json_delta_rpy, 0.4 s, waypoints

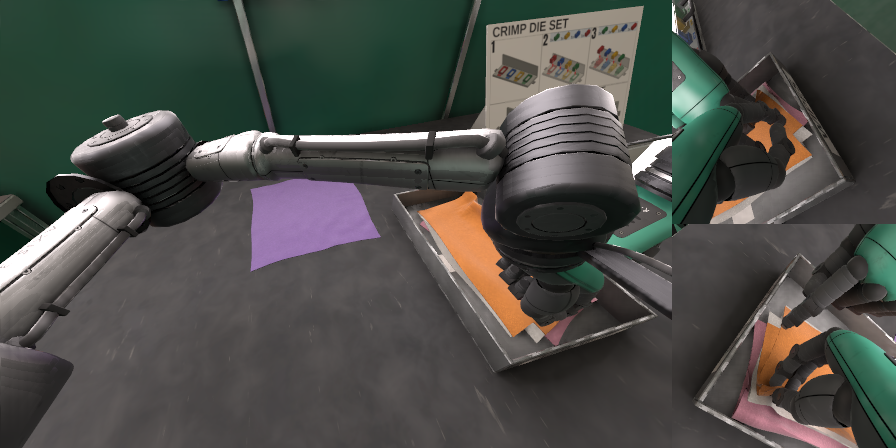R 445 -253 37, 11 -23 -97, -41 87 -25, 0, tips 15 50 123, 24 62 125, 6 62 123, -10 43 56, -22 42 51. L 372 -145 57, -6 13 -99, -42 90 14, 0, tips 32 -78 95, 28 -110 121, 6 -40 64, -10 -38 59, -22 -38 55. Base. Head 12 28. Camera 226 19 337, 67 18 -72, 20 -98 -7

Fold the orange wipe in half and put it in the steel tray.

{"right": {"position": {"x": 0.0, "y": 0.1, "z": 0.0}, "thumb": {"thumb_x": 2.3, "thumb_y": 16.1, "thumb_z": -7.4}, "index": {"index_x": -1.3, "index_y": -8.8, "index_z": -2.7}, "middle": {"middle_x": -0.5, "middle_y": -4.9, "middle_z": -2.1}, "ring": {"ring_x": -0.1, "ring_y": -0.6, "ring_z": 0.2}, "little": {"little_x": 0.6, "little_y": -0.8, "little_z": 0.3}}, "left": {"position": {"x": -0.4, "y": -3.4, "z": -8.9}, "rotation": {"roll": -0.1, "pitch": -0.1, "yaw": 0.0}, "thumb": {"thumb_x": 0.2, "thumb_y": -0.1, "thumb_z": -0.7}, "index": {"index_x": 0.2, "index_y": -0.7, "index_z": 0.0}, "middle": {"middle_x": -0.2, "middle_y": 0.8, "middle_z": 0.2}, "ring": {"ring_x": 0.0, "ring_y": 0.0, "ring_z": -0.1}, "little": {"little_x": -0.6, "little_y": 0.6, "little_z": 0.8}}}
